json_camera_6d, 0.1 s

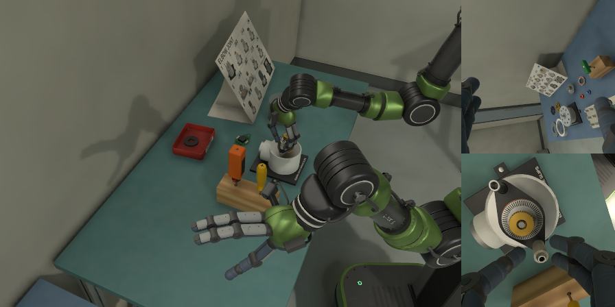R 171 -39 1355, 7 77 64, 66 44 -60, 28, tips 0 -23 145, 12 21 146, -12 22 147. L -18 161 660, -92 39 5, 30 62 72, 126, tips 0 75 145, 12 -74 147, -12 -74 147. Base. Camera 1888, 0 -72 -70
{"right": {"position": [0.171, -0.039, 1.355], "rotation": [0.745, -0.466, 0.477, 0.663, 0.444, -0.602], "gripper": 0.028, "thumb": [0.000, -0.023, 0.145], "index": [0.012, 0.021, 0.146], "middle": [-0.012, 0.022, 0.147]}, "left": {"position": [-0.018, 0.161, 0.660], "rotation": [-0.247, -0.678, 0.693, 0.305, 0.624, 0.720], "gripper": 0.126, "thumb": [0.000, 0.075, 0.145], "index": [0.012, -0.074, 0.147], "middle": [-0.012, -0.074, 0.147]}, "base": [0.000, 0.000, 0.000]}

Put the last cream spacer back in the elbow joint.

{"right": {"position": [0.170, -0.041, 1.352], "rotation": [0.745, -0.466, 0.477, 0.663, 0.444, -0.602], "gripper": 0.028, "thumb": [0.000, -0.023, 0.145], "index": [0.012, 0.021, 0.147], "middle": [-0.012, 0.022, 0.147]}, "left": {"position": [-0.018, 0.161, 0.660], "rotation": [-0.247, -0.677, 0.693, 0.306, 0.624, 0.719], "gripper": 0.126, "thumb": [0.000, 0.075, 0.145], "index": [0.012, -0.074, 0.147], "middle": [-0.012, -0.074, 0.147]}, "base": [0.000, 0.000, 0.000]}
